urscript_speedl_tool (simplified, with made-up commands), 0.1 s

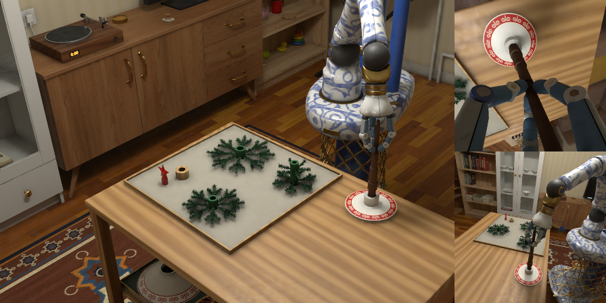R 369 911 1441, 1 95 -31, 1 -31 -95, 9, tips 0 -13 145, 11 6 145, -11 6 145. Base. Camera 1123, -3 53 85, 100 5 0

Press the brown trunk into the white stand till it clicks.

speedl(in_tool([-0.002, -0.004, 0.011, 0.00, 0.00, 0.00]), a=5)
rq_move(255)
set_thumb([0.000, 0.000, 0.000])
set_index([0.000, 0.000, 0.000])
set_middle([0.000, 0.000, 0.000])
set_base([0.000, 0.000, 0.00])
